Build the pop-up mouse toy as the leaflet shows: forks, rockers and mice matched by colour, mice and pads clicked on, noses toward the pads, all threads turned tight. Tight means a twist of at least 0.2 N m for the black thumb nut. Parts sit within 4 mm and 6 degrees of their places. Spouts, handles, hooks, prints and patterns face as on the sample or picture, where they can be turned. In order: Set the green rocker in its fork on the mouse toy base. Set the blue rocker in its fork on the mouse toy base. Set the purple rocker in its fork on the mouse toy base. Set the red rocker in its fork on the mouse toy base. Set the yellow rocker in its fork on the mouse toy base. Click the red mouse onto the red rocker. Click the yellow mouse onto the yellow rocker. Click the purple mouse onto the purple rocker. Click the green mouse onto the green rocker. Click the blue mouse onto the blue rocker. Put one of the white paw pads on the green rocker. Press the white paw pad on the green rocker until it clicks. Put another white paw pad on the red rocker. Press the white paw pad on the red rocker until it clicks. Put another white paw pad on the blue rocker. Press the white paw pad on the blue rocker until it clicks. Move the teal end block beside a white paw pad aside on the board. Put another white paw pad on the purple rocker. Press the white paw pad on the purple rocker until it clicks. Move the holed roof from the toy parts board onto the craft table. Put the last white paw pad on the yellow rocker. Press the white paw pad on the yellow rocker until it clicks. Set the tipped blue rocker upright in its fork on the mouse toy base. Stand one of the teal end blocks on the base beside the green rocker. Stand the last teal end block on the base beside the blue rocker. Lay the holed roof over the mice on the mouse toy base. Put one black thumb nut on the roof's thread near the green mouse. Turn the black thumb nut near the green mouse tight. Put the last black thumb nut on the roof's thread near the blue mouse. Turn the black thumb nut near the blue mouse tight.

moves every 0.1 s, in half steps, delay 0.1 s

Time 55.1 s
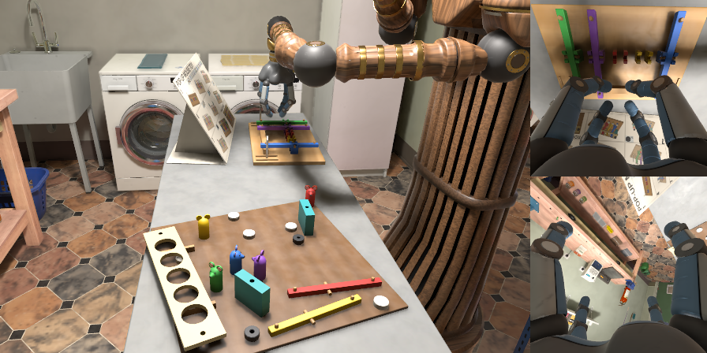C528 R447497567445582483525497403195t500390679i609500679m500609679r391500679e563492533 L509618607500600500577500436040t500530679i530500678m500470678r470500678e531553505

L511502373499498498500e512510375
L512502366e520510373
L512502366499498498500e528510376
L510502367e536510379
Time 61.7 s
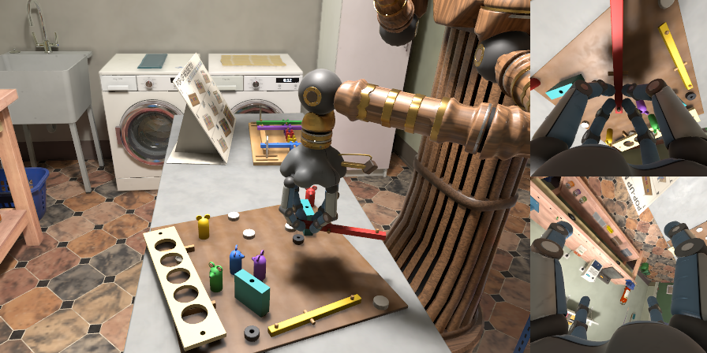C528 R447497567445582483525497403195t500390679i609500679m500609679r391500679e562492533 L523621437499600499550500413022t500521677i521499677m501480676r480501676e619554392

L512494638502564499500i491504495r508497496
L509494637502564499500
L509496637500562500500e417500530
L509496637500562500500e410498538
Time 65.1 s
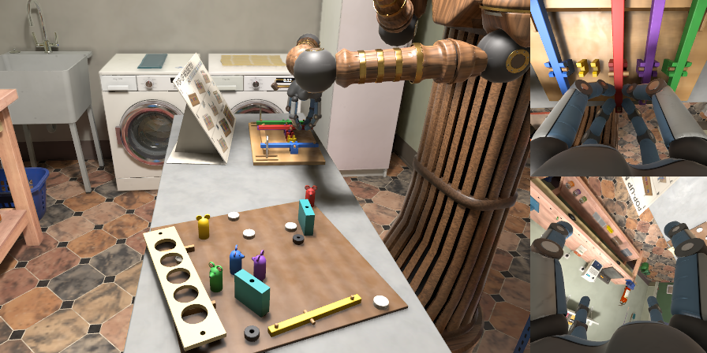C528 R447497567445582483525497403195t500390679i609500679m500609679r391500679e563492533 L535631609500600500424500565022t500521677i521500676m500480676r479501677e531556506

hold
L504498498
hold
L502500499
L500506500
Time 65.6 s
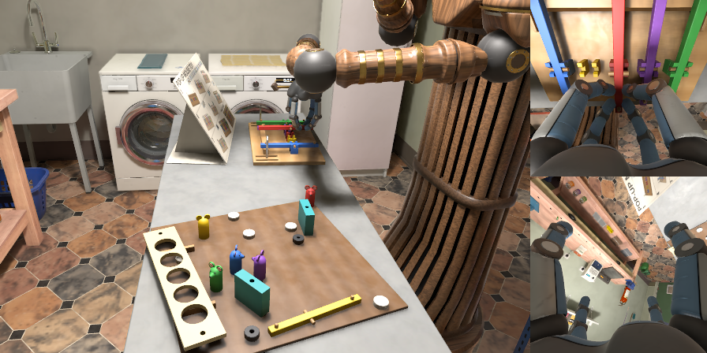C528 R447497567445582483525497403195t500390679i609500679m500609679r391500679e563492533 L535631608500600500424500565022t500521677i521500677m500479676r479501677e531557505

L502512499
L502516499
L502518499e501506497
L503518501e501504502
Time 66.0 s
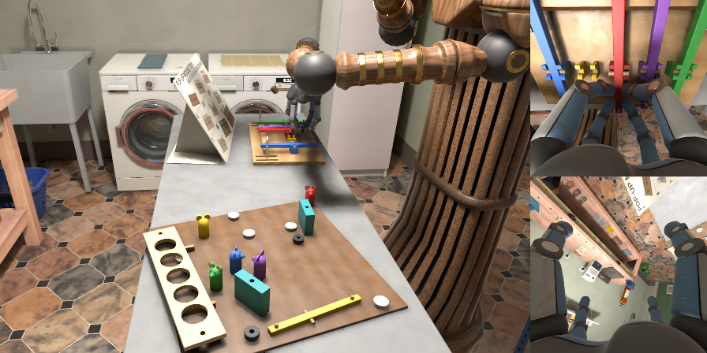C528 R447497567445582483525497403195t500390679i609500679m500609679r391500679e563492533 L535634608500600500424500565022t500521677i521500677m500479676r479501677e531558505

L502514499
L502508499
hold
hold
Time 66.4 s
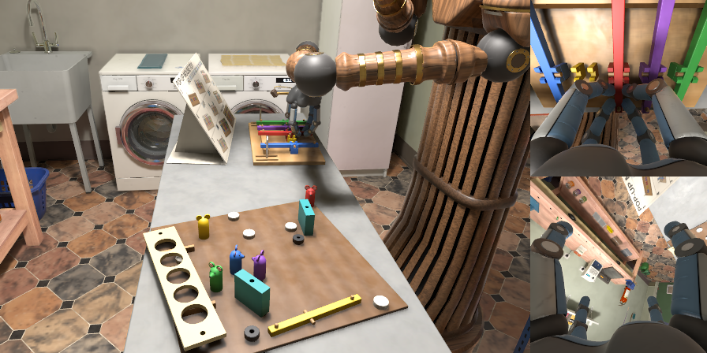C528 R447497567445582483525497403195t500390679i609500679m500609679r391500679e563492532 L535637609500600500424500565022t500521677i521500677m500479677r479501677e531559505

Lt500494497i494504497m496506497r506497497
Lt500498499i498502499m499502499r502499499
L504498498t500501500i501500500m500499500r499500500
Lt500502500i501500500m500499500r499500500
L502498499t500502500i502501500m499498500r498499500
Lt500502500i502501500m499497500r497499500
Lt500502500i502501500
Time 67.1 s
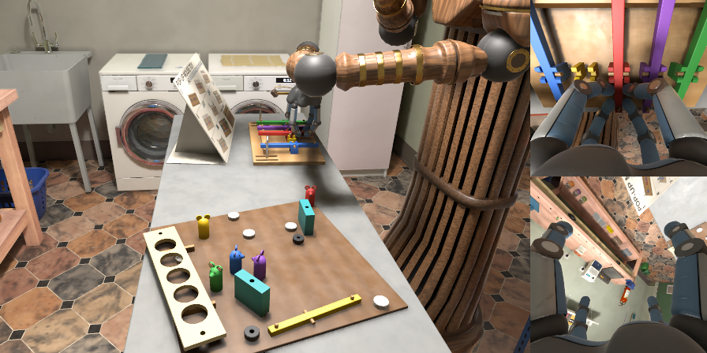C528 R447497567445582483525497403195t500390679i609500679m500609679r391500679e563492532 L535637608500600500424500565025t500523677i522499677m501478677r478501677e531559505

Li502501500
L503494501
L504476498
L502454495500498500500t500502501i502500501m500499501r498500501
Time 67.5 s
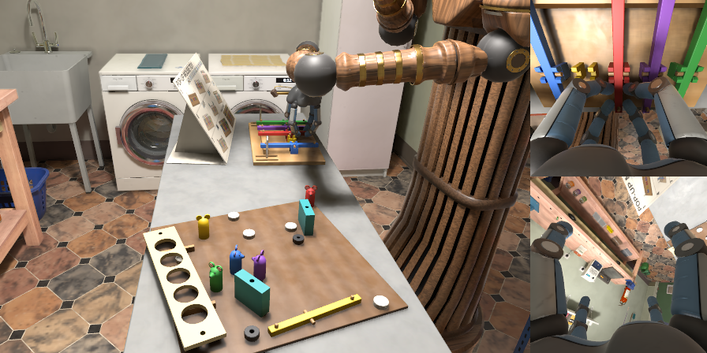C528 R447497567445582483525497403195t500390679i609500679m500609679r391500679e563492532 L535637609500600500424500565030t500525677i525500677m500475677r476500677e531559505

L502434481500494500500t500503501i503500501m500497501r497500501
L503426468500492500500t500505501i505500501m500495501r495500501e496460469
L502448448500488500500t500504501i504500501m500496501r496500501e499470450
L501476431500482500500i503500501m500497501r497500501e503490430
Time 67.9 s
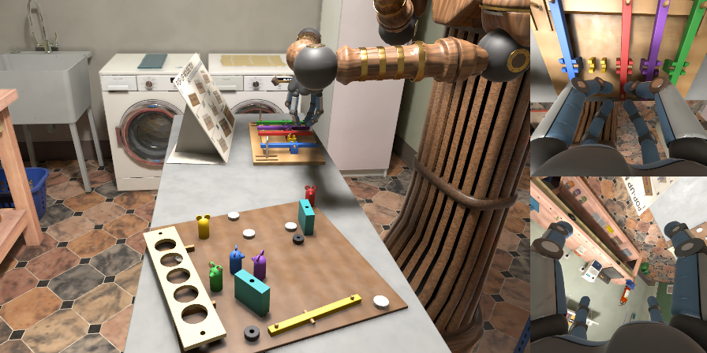C528 R447497567445582483525497403195t500390679i609500679m500609679r391500679e563492532 L535624605500600500422500562035t500528678i527500678m500473678r473500678e530552501

L500494411499476498500e507502413
L502498395499472498500e514506398
L502500382497470499500e522506386
L502500373497468499500e532504375
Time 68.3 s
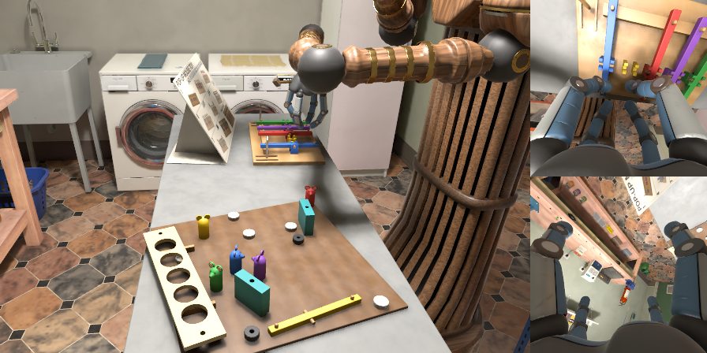C528 R447497567445582483525497403195t500390679i609500679m500609679r391500679e563492533 L535621589500600501413499550040t500530679i530500678m500470679r470500679e532551482

L503500370499466498500e543506370
L503500370499466498500e551502370
L500500369497466499500
L500500369497466499500
